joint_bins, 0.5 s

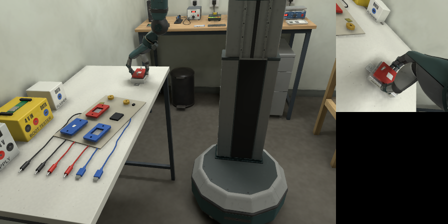R joints 86 72 104 -33 1, 108 -510 889, 1 -1 -100, 5 -100 1, 51, tips 16 12 124, 21 78 125, 4 77 124. Torso joints 891. Base. Camera 1119 -108 1334, -82 -22 -53, -22 97 -7

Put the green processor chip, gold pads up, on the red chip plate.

128 104 145 136 126 173 128 124 128 128 133 128 128 133 128 128 128 128 128
